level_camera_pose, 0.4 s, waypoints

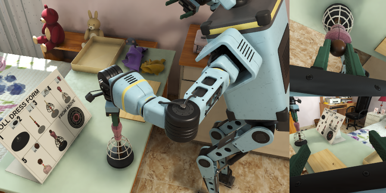R 146 642 1409, -81 7 -58, -58 -27 77, 110. L -125 802 780, 0 100 0, 3 0 100, 27. Base. Camera 1040, -1 66 75, 100 2 0
R537660602419507442442473577110 L469700445500600500503500600027 B500500500

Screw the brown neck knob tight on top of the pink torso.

R536660602419507442442474577110 L469701445500600500558500582037
